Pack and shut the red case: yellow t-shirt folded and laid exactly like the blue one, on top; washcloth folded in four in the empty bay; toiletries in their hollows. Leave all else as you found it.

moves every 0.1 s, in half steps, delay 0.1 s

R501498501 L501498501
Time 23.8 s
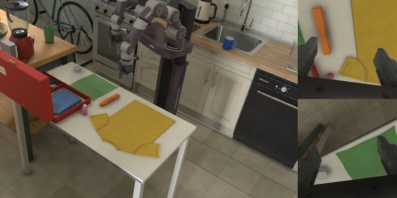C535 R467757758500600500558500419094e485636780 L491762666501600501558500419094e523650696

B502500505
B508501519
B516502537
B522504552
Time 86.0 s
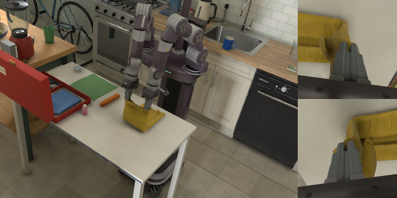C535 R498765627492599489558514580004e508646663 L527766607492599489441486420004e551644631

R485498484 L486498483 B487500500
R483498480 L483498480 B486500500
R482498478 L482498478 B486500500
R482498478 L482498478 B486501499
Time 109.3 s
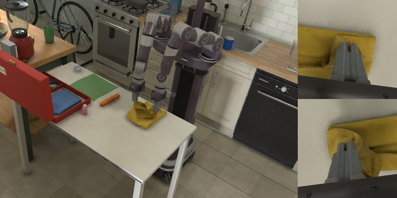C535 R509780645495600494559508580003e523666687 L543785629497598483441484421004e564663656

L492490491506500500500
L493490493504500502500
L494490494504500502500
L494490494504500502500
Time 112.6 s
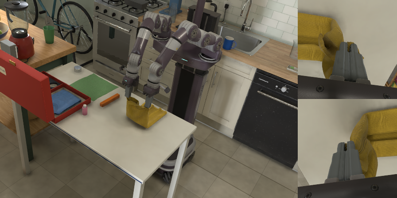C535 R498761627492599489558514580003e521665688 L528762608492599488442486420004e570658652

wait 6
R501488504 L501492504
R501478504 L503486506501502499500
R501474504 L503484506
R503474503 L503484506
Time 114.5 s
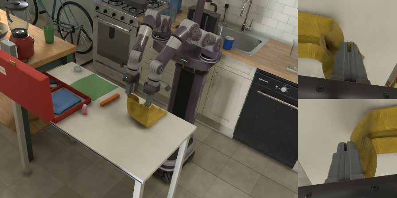C535 R498756628492599489558514580003e522661690 L528760609492599489441487420004e571657653

R521498530506500494500 L519496529504500496500
R522502534507500496500 L522502532506500494500
R522504534507500496500 L521502530506500494500
R522504532507500496500 L521506530507500496500
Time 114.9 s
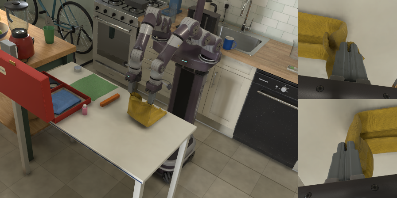C535 R502756634495600493559509580003e523659692 L532760615495600493441491420004e572655655

R523506533504500496500 L522508532506500497500
R522508534504500496500 L522508532506500497500
R523512536506500497500 L523512533504500496500
R523518533506500497500 L522518532504500496500
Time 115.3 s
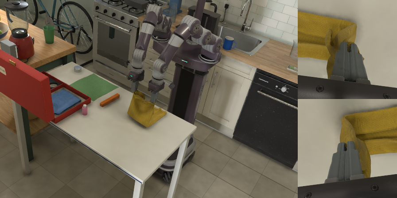C535 R507758641498600497559504581003e524656693 L537762621498600497441496420004e572653656

R523524533504500496500 L522522532506500494500
R523528533506500494500 L522526532507500496500
R520530533 L522530532506500497500
R522532532504500496500 L521530530503500497500
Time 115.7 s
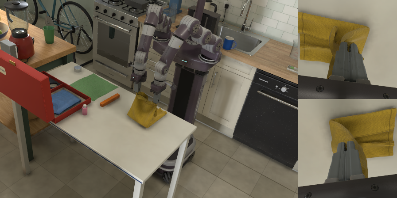C535 R512764648501600501559499581003e525655693 L541767627501600501441501420004e572653656

R522530532504500496500 L519528529504500496500
R521530530506500497500 L519528529
R518530527506500497500 L518528527504500499500
R518530527 L518528524504500496500
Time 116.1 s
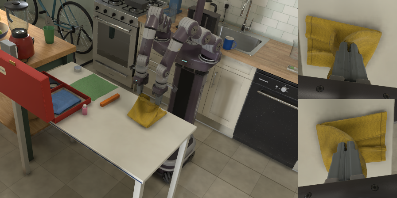C535 R516771653503600504559495581003e526657691 L545774633503600503441504420004e570655656

R518530527503500497500 L518528524504500496500
R516530526503500497500 L518528524503500497500
R515528522503500497500 L515528522504500499500
R515528522503500497500 L514528520504500499500
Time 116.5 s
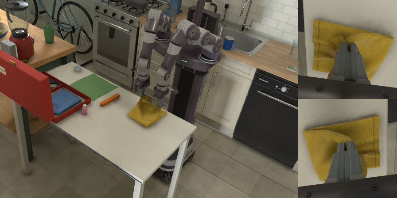C535 R519778659505600507559492580003e526660689 L549780638505600506441508420004e568659655

R514528520503500497500 L512528519503498497500
R512526519503500497500 L512526519
R511526517503500497500 L511524517501500499500
R510524516 L511522514
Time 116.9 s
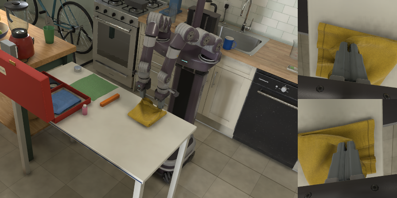C535 R522784662507599509559489580003e526664687 L551786641507599508441511420004e566663654

R507514510 L507514510501500499500
L501504504501500499500
hold
hold
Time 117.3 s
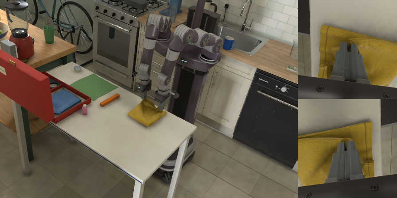C535 R523787664507599509559488580003e526667686 L552789643508599509441512420004e565666653

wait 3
L501498501
hold
R503500506 L503500503
R505508509 L505508509
R510514513501500499500 L507514513
R510518516 L507518516
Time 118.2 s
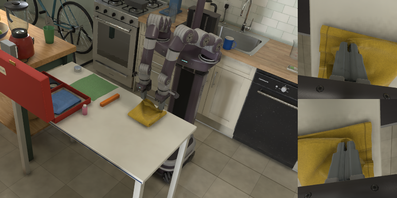C535 R524788664507599509559488580003e526667686 L553790643508599509441512420004e565666653

R511520517 L508520517
R511524517 L511522517501500501500
R512524516 L510522516
R512524516 L508522514
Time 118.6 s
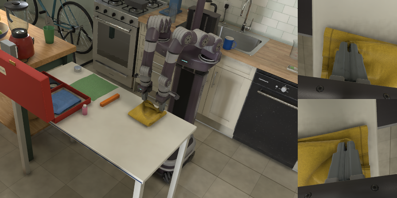C535 R526793667508599510559487580003e527670685 L555794646507599510441512420004e564669653

R510524516 L510524513
R510524516 L510524513
R508522512 L508520512
R507520510 L507518510
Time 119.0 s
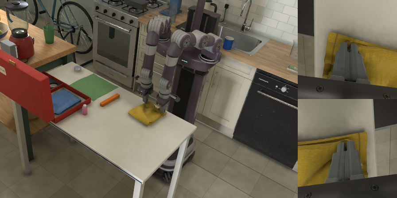C535 R528798670508599510559487580003e528674683 L556800649507599510441512420004e563674652

R505514509 L505516509
R503506506
R501502504
hold
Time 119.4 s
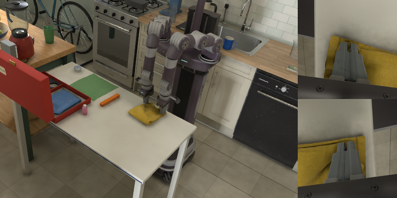C535 R529801671508599510559488580003e528677683 L557803650507599510441512420004e562676652

hold
hold
R507498510503500500523 L507498510501500499522
R514498517 L512496519
R516498523504500499500 L516496523503500497500
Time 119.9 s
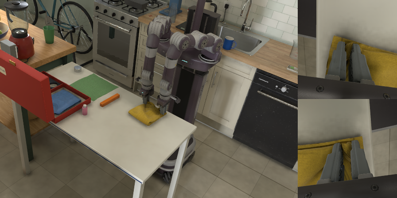C535 R530801673508599511559487580026e528677683 L558803651508599511441513420024e562676652

R518498524 L518498524503500497500
R519500526503500497500 L521502527503500497500
R519500529503500497500 L521502530503500497500
R521500530504500496500 L522500532504500496500
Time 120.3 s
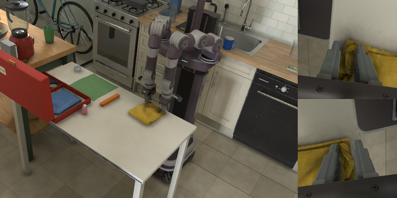C535 R534801678509599513559484579026e530676682 L562803656509599513442516420026e561676653

R521500530504500496500 L523500533504500496500
R521500530504500496500 L523500533506500497500
R519500526 L522500532
R514498517503502500500 L514496520501498499500
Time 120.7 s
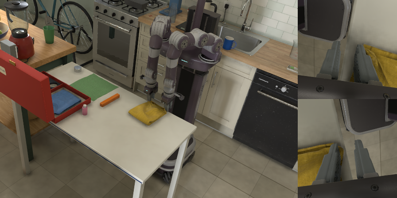C535 R538802684512598516558480579026e532676682 L567803663512598516442520421026e561676655

R505496509503504500505 L507494507501496499503
R500492503503506500500 L506492500501494499500
R499486499501510501505 L509488497499490499504
R497480497500514503500 L510482493497486497500
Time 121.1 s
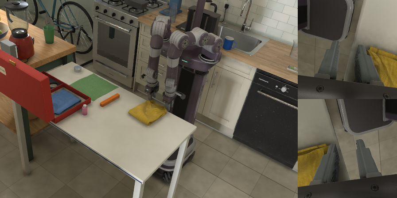C535 R539801685512598518561479576036e533676682 L568802664512598517445521419033e561676655

R497478497501518504508 L513478490497484497505
R496474496501522504500 L513476488497482497500
R496470493501526504509 L515472483497478497505
R493468490501528507500 L516470482496476496500
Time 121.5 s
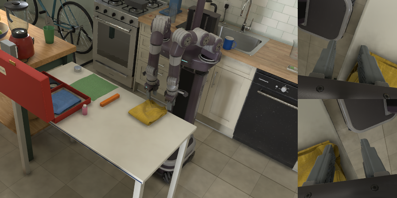C535 R538796683512598516572480567053e533671683 L570797661512598516456520412043e564671653

R492466488501528507509 L515468481496474496506
R490464484501530507500 L513466479494474497500
R488462481501532507509 L512464475494474497506
R486462480500532506500 L513464473496472496500
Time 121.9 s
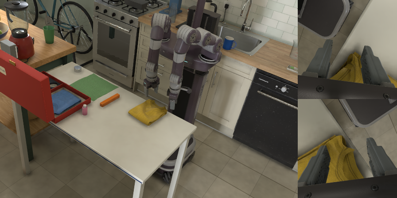C535 R536788680510598515586484549071e533665686 L573790656511598515474518405055e569664651

R485462478498532507509 L512464472494472497505
R485464478498530507500 L511464473494474497500
R483466480500528506500 L509468475497476497500e530474505
R489478488501518504500 L505480485499484499500
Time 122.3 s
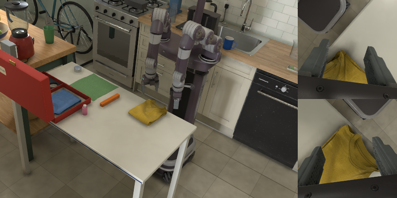C535 R533781675509599512595488528080e532658689 L576783650510598514494515401060e575657649

L502492496499494499500
hold
hold
hold
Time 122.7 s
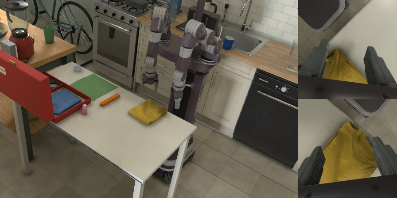C535 R531779674508599512597490523080e532657691 L576781648510598514499514401060e578655650

hold
hold
hold
L498498504
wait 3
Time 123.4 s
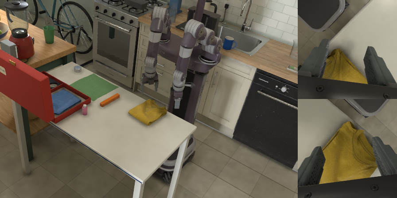C535 R531779674508599512597490523080e532657691 L576781648511598514499514401060e578655650

R505502482496504501505 L509494489499502501500
R507506461493508504510 L517488478497504503500
R507510449493512507500 L522484468496508504500
R508514448493512507504 L522484465496510504500
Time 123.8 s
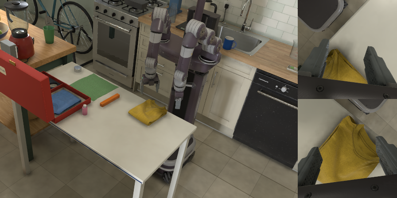C535 R532780670507599509598491520090e533658690 L577780646510599513497513401060e580654649

R508520451491512505500 L522484462496510504500
R505526453491510505500 L521484461496510504500
R504530458493508504500 L518486458496512504500
R504532463494506503500 L517490457496514504500
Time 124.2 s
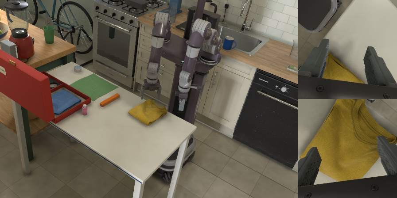C535 R533784659503600504599497512094e536664687 L582777638507599510489510401060e587652647

R502536470494506503500 L514492456497516503500
R499540476494506503500 L512492458497516503500
R499542482 L509492461497514503500
R499540487496502501500 L505494468497512503500
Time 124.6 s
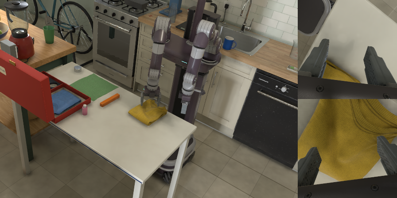C535 R534792652501600501600499507094e537673683 L585776628505600507478508403060e592652644

R500524494 L502496482497508500500
L500498494
R500498503
hold
